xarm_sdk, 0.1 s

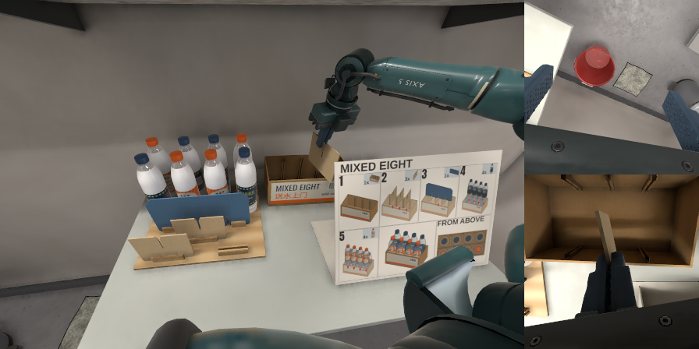R 517 -375 230, 26 -1 -97, -5 -100 0, 2. L 272 396 329, 0 0 -100, 0 100 0, 110. Base. Head -21 39. Camera 109 -31 515, 73 -28 -63, -36 -93 0
right.set_servo_cartesian([517.2, -374.7, 230.2, -179.8, -14.8, -2.8])
right.set_gripper_position(15)
left.set_servo_cartesian([271.6, 396.3, 329.4, -180.0, 0.0, -180.0])
left.set_gripper_position(850)
base.move(0.0, 0.0, 0.0)
head.move(-21.2, 38.7)

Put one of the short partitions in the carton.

right.set_servo_cartesian([538.3, -414.6, 224.6, -179.8, -15.2, -11.7])
right.set_gripper_position(0)
base.move(-0.1, -0.1, 0.0)
